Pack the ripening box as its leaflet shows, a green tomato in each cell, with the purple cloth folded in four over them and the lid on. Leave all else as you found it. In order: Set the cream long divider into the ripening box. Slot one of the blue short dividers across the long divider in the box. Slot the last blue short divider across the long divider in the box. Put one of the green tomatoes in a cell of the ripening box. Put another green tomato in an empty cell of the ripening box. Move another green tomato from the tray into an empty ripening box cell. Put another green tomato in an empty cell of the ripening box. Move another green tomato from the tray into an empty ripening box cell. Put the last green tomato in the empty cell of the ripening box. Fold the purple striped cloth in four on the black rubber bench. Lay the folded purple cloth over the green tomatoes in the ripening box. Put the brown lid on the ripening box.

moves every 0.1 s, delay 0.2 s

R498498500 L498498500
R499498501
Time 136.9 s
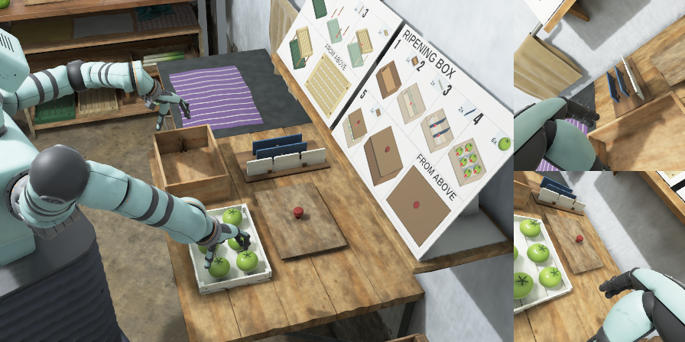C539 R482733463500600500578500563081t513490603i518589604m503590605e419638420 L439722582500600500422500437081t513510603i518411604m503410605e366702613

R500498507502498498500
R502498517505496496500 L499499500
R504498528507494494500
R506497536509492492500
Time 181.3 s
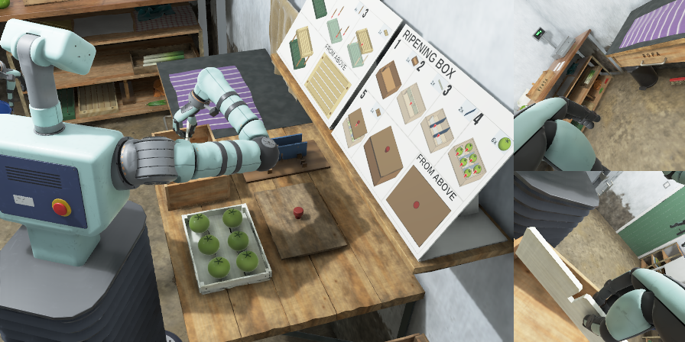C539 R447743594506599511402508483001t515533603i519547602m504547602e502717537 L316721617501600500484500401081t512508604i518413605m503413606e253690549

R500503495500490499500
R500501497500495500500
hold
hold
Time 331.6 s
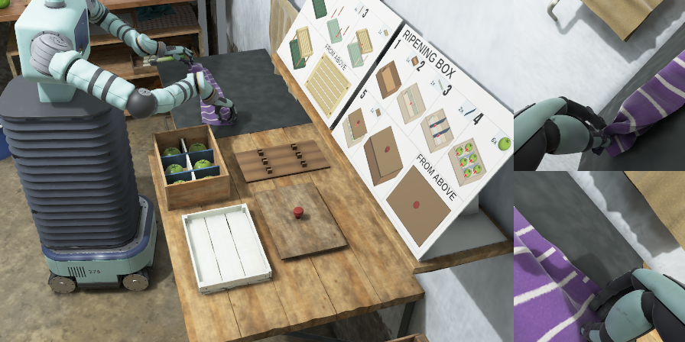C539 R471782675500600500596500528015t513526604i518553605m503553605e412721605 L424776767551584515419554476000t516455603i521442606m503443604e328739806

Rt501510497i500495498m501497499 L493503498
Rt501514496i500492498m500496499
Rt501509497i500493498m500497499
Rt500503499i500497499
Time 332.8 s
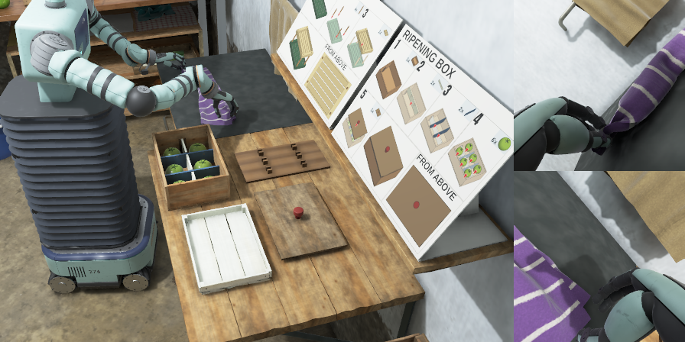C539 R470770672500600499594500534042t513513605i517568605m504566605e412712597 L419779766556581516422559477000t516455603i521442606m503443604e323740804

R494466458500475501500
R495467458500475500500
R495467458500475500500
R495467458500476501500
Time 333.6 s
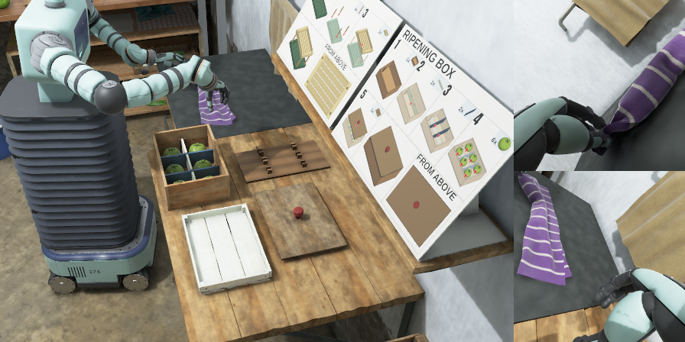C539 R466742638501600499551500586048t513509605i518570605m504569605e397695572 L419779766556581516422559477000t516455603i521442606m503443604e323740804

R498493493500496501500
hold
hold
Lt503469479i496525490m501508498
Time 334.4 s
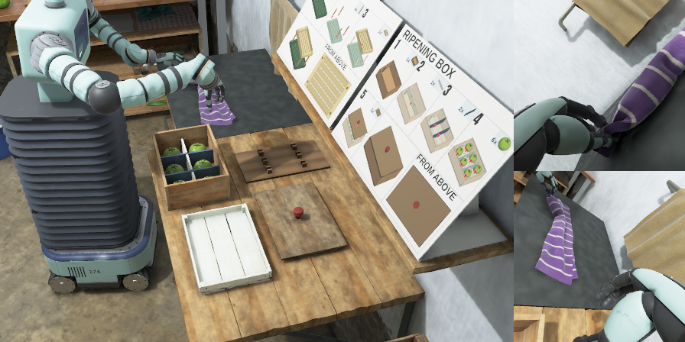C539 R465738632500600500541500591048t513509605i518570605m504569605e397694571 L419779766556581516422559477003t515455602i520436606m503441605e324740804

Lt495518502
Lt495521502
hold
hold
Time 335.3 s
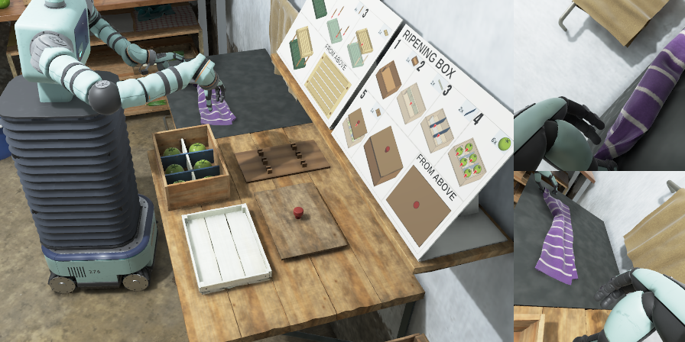C539 R465738632500600500541500591048t513509605i518570605m504569605e397694571 L419779766556581516422559477034t507481604i517429606m503442605e324740804

R497510527499518500500t500513500i500488500m500488500 L489483498497500512500t505498500i500504500m500501500
R496512533500522499500t500512500i500488500m500488500 L496477500495499517500t502490498m500504499e515485513
R496514535500523499500t500502500i500496500m500497500 L507472502494500520500t501500500i500502499m500499500e529483515
R497514535501524500500t501510497i500493498m500496499 L517469505494500521500i500506499e540481514
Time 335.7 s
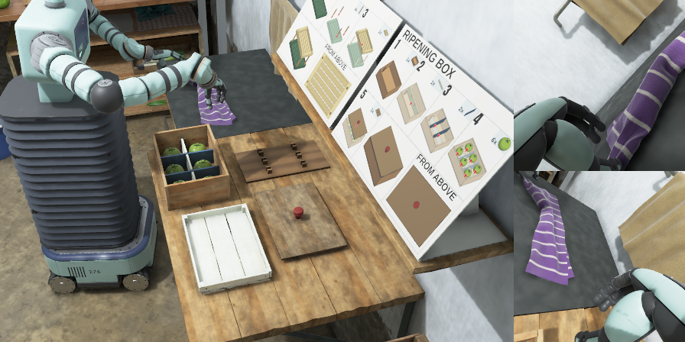C539 R465742641500600499559501581029t513519605i518561605m504560605e399694574 L415775765544589513415546475031t512481604i517433606m503441605e325735808

R498514535501524500500t500501500i500498500m500498500 L527469508494500520500t500505501i500505500e547479512
R497513535500524499500t500503500i500496500m500495500 L534471511495500518500i500504500e549477510
R496512533500523499500i500500501m500499500 L534474511495500514500
R497510529501520499500t501518494i500489496m500494497 L530478510496500511500
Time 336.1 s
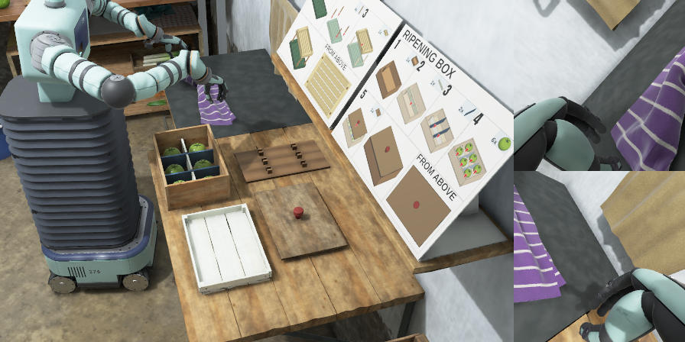C539 R464749657500600499584501555017t513525604i518555605m504555605e407696583 L423762768516599505405517473030t513481604i517438605m503440605e344726813

R497507522501515499500t500501500i500499500m500499500 L521484507497500508500
R497504514501510500500t501507498i500495499m500497500 L512490504498500504500
R498501506500505500500t502513495i499491497m500495499 L505494502
Rt499494502i500503501m500501501 L501497500500500500500
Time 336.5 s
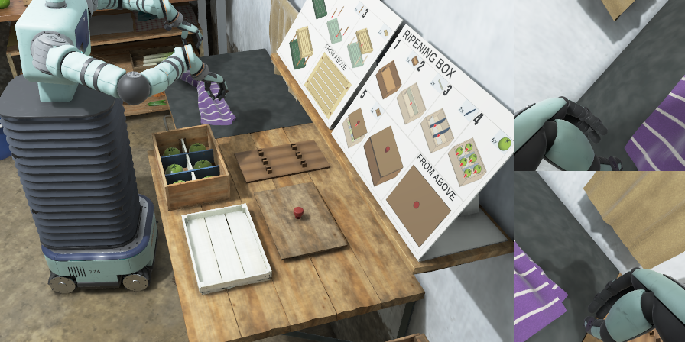C539 R463753669500600500595500531006t513532602i518550604m504552604e412700593 L435755772501600500404501472030t513482605i517439605m503439605e356720814

R499499499
Rt499489503
R499499499
hold
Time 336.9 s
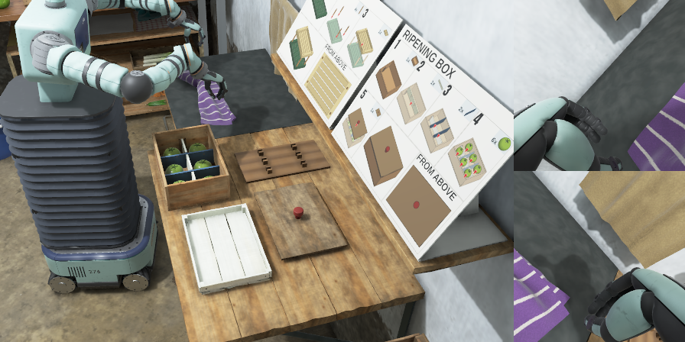C539 R463754670500600499596500528010t513529604i518551605m504552605e413700594 L436754772500600500404500472030t513482605i517439605m503439605e356720814

R501504500t500505500i500496500m500495500
R506515501
R513527502501501500500i500495500m500494500
R518538503t500505500i500495500m500494500
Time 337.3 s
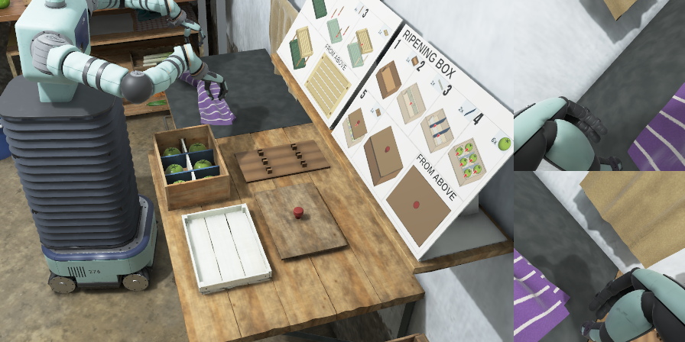C539 R464756670500600499596500528010t513528604i518551605m503550606e413702595 L436754772500600500404500472030t513482605i517439605m503439605e356720814

R518542504t500504500i500495500m500494500
R514541503t500504500i500495500
R508534501t500503499i500497499m500498499
R502524500t502516494i499489496m500494497e499512509
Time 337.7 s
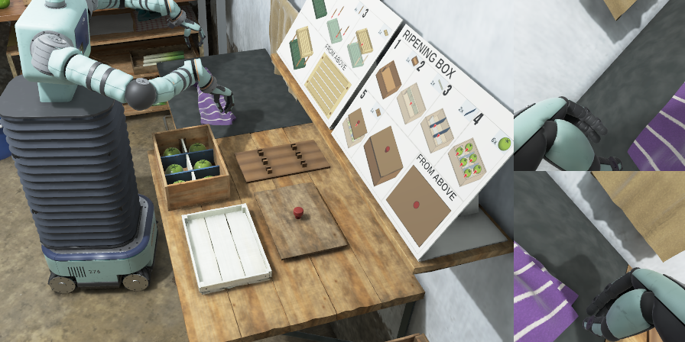C539 R472773672500600500596500527000t513534605i518545606m503543606e413713602 L436754772500600500404500472030t513482605i517439605m503439605e356720814

R500513499t504528485i498481490m501490494
R499504499t505531481i498479488m501489493
R499500499t505529481i498479487
Rt507530479i497476485m502490494
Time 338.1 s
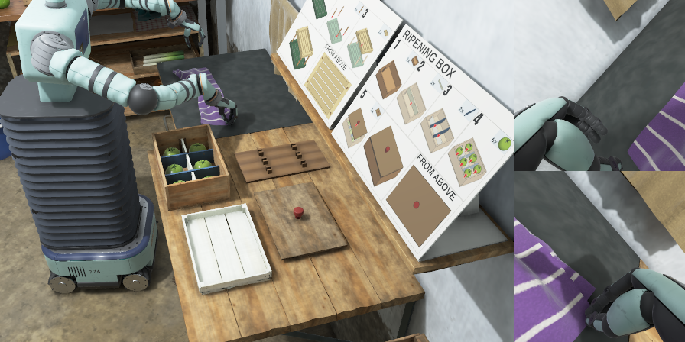C539 R473783672500600500596500528000t512540603i518543605m502539604e413716604 L436754772500600500404500472030t513482605i517439605m503439605e356720814

Ri497478486
hold
R502499500
R506499501i497479487
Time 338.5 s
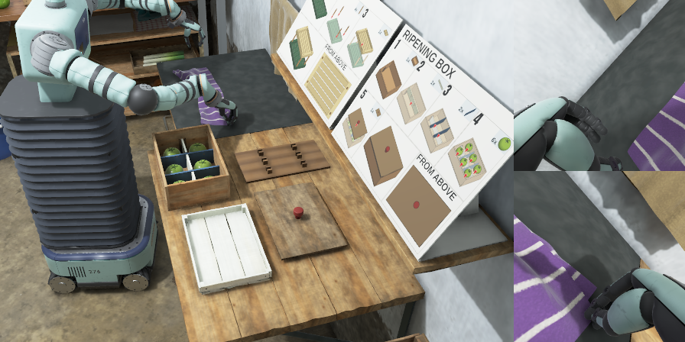C539 R473783672500600500596500528000t512543601i518540604m504539603e413716604 L436754772500600500404500472030t513482605i517439605m503439605e356720814

R509499502
R509499503
R509499502500500500500
R509500502
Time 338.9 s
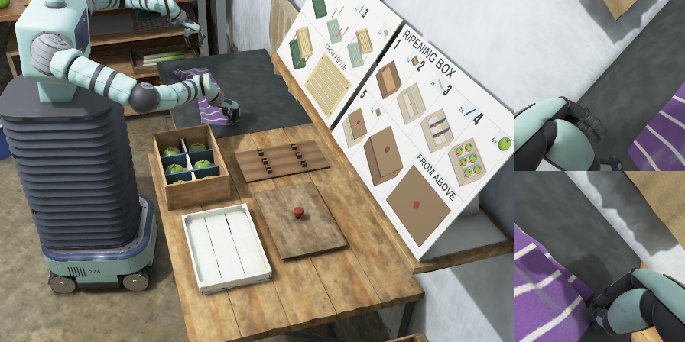C539 R477783673500600500596500528000t512544601i518540604m504539604e414717607 L436754772500600500404500472030t513482605i517439605m503439605e356720814

R509500502
R509500502
R509500502
R509500502
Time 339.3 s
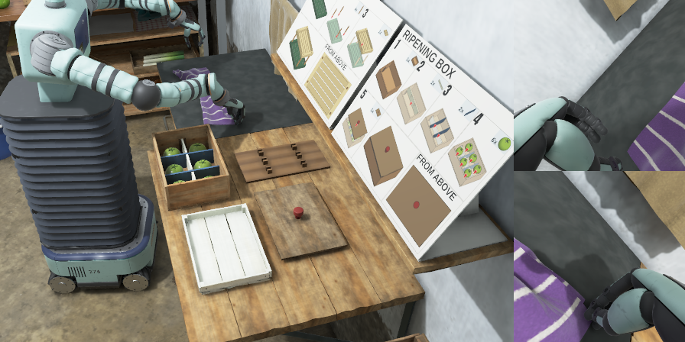C539 R481783674500600500596500528000t512544601i518539603m504539604e415717611 L436754772500600500404500472030t513482605i517439605m503439605e356720814

R510500502
R510500502
R508500502
R507500501
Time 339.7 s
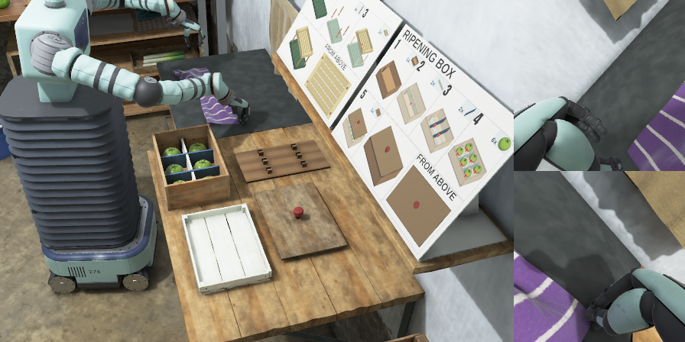C539 R486783675500600500596500528000t512544601i518539603m504539604e416717616 L436754772500600500404500472030t513482605i517439605m503439605e356720814

R504500500
hold
hold
R499491499
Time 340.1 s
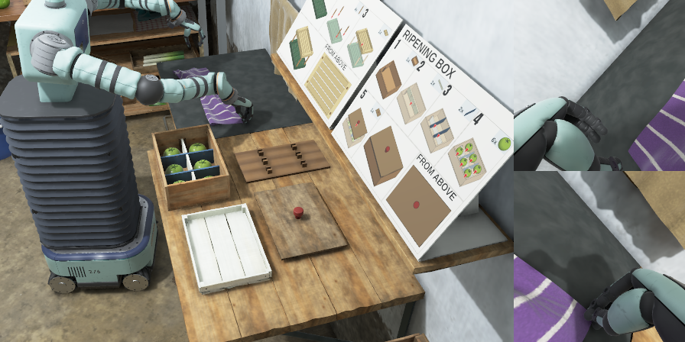C539 R488783676500600500596500528000t512544601i518539603m504539604e416717618 L436754772500600500404500472030t513482605i517439605m503439605e356720814

R498481499t504517489i498488493m500497497
R494471498t502492501i500507500m500513502
R489464496t501471504i500523502m499523502
R487464496t501469504i500523501
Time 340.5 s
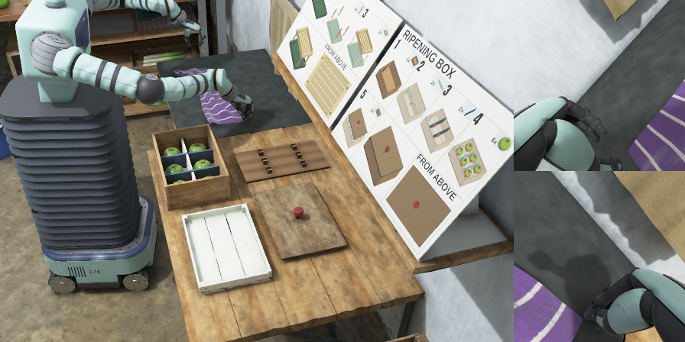C539 R487776676500600500596500528000t512543601i518542604m503541603e417713615 L436754772500600500404500472030t513482605i517439605m503439605e356720814

R488468496t501475503i500518501m501516501
R491477497t500489500i499508500m501508500
R494486497
R497492498
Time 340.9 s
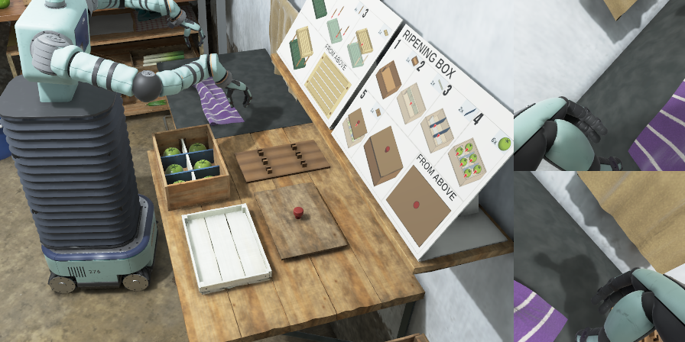C539 R482763675500600500596500527037t513514605i518564606m503563606e417707608 L436754772500600500404500472030t513482605i517439605m503439605e356720814

R499496499
R499498500500499500500
hold
hold
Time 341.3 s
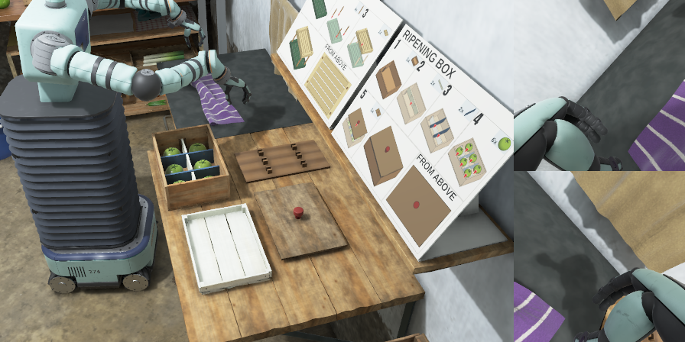C539 R482762674500600500596500528039t513513604i517565606m503565606e417706607 L436754772500600500404500472030t513482605i517439605m503439605e356720814

R501507500t500501500 L503509500t500503500i500497500m500497500
R503517503 L508522502t500504500i500496500m500496500
R505526505e501513515 L513535504t500504500
R505533506500501500500e500516519 L515543505
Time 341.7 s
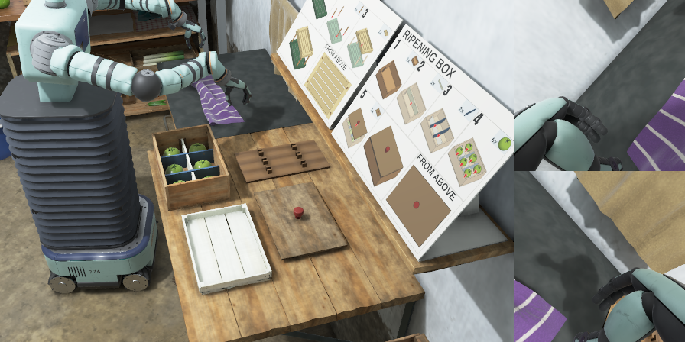C539 R483765675500600500596500528039t513514604i517565606m503565606e417708609 L438759773500600500404500472034t513483605i517437605m503437605e356723812

R504532504 L512544504501500500500
R501527502 L508538503
R499519500 L503527501
R499511499 L500517499
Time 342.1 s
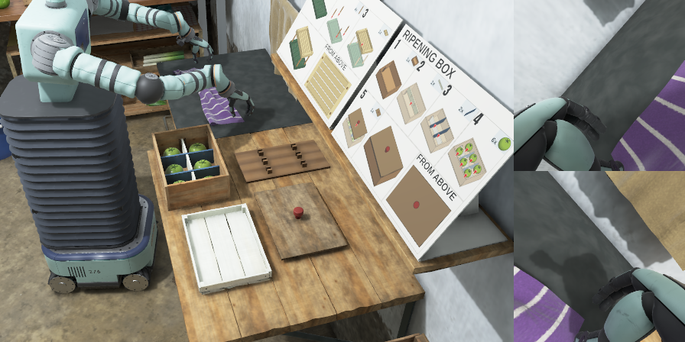C539 R485780678499600500596501528038t513514604i517565606m503565606e416715616 L444778775499600500404499472038t513486605i517436605m503436605e357733807

R498505499 L499508499
hold
L499500499500500500500
Rm500499500
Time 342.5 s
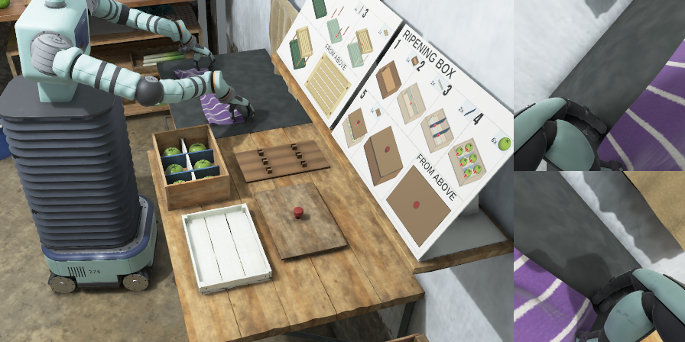C539 R485783677500600500596500528037t513515604i517565606m503565606e416717617 L444782775500600500404500472037t513485604i517436605m503436605e356735805

Rt500498500
L499501500t501501500
R499501499
R499502499 Lt501501500
hold
Lt501502501
Rt500498501i500499500 L500502499m501500500
Rm500500499
Ri501499500
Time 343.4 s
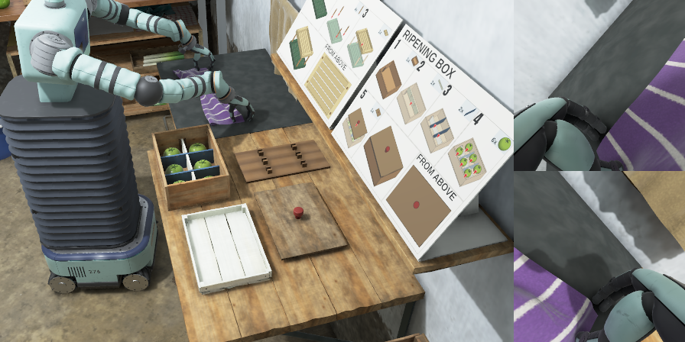C539 R485783677500600500596500528038t513514604i517565606m503565605e416717617 L444782775500600500404500472037t512486604i517436605m503435605e357736805

hold
L499502500
Rt500497500m500500501 Lm499500500
Rt500504500i499494500m500496501 Lt501495500i500504500m499505500
hold
Rt500505500i500494500m500495500 Lt500495500i500505500m500505500
